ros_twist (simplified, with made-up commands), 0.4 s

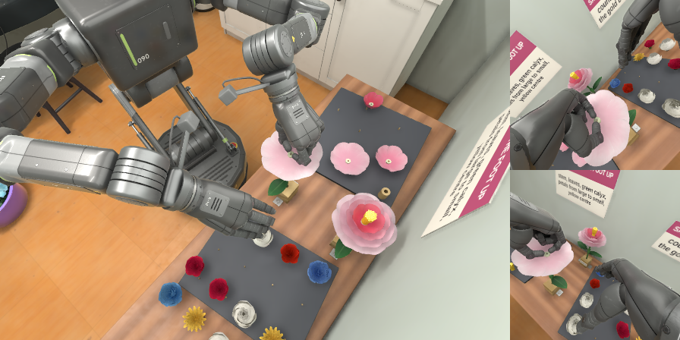R 624 -102 223, -14 31 -94, 91 41 0, 96, tips 15 -12 123, 21 106 124, 4 106 125, -13 107 122, -28 104 102. L 607 51 212, 3 0 -100, -100 9 -3, 2, tips 18 -34 106, 18 -57 108, 6 -45 66, -10 -41 59, -22 -40 53. Base. Camera 806 -193 747, -38 26 -89, 64 77 -5

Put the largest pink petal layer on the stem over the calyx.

right_twist: {linear: {x: 0.000, y: 0.000, z: 0.000}, angular: {x: 0.00, y: 0.00, z: 0.00}}
right_gripper: {position: 0.096}
right_thumb: {thumb_x: 0.000, thumb_y: 0.000, thumb_z: 0.000}
right_index: {index_x: 0.000, index_y: 0.000, index_z: 0.000}
right_middle: {middle_x: 0.000, middle_y: 0.000, middle_z: 0.000}
right_ring: {ring_x: 0.000, ring_y: 0.000, ring_z: 0.000}
right_little: {little_x: 0.000, little_y: 0.000, little_z: 0.000}
left_twist: {linear: {x: -0.002, y: 0.003, z: -0.016}, angular: {x: 0.00, y: 0.00, z: 0.00}}
left_gripper: {position: 0.000}
left_thumb: {thumb_x: 0.000, thumb_y: 0.000, thumb_z: 0.000}
left_index: {index_x: 0.000, index_y: 0.000, index_z: 0.000}
left_middle: {middle_x: 0.000, middle_y: 0.000, middle_z: 0.000}
left_ring: {ring_x: 0.000, ring_y: 0.000, ring_z: 0.000}
left_little: {little_x: 0.000, little_y: 0.000, little_z: 0.000}
cmd_vel: {linear: {x: 0.000, y: 0.000}, angular: {z: 0.000}}
